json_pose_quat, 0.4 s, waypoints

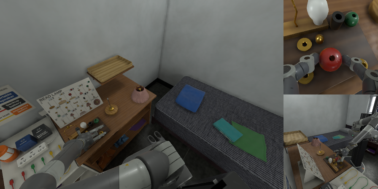R 496 350 807, 59 -13 -79, -3 -99 14, 47, tips 0 -37 176, 30 115 165, 0 33 178, -30 113 167. Base. Camera 12 123 1649, 62 -29 -73, -43 -90 0
{"arm": {"position": [0.496, 0.350, 0.807], "rotation": [0.072, 0.947, 0.009, 0.312], "gripper": 0.047, "thumb": [0.000, -0.037, 0.176], "index": [0.030, 0.115, 0.165], "middle": [0.000, 0.033, 0.178], "ring": [-0.030, 0.113, 0.167]}, "base": [0.000, 0.000, 0.000]}

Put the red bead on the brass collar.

{"arm": {"position": [0.525, 0.311, 0.852], "rotation": [0.082, 0.947, -0.021, 0.311], "gripper": 0.032, "thumb": [0.000, -0.026, 0.173], "index": [0.030, 0.102, 0.173], "middle": [0.000, 0.019, 0.174], "ring": [-0.030, 0.108, 0.170]}}
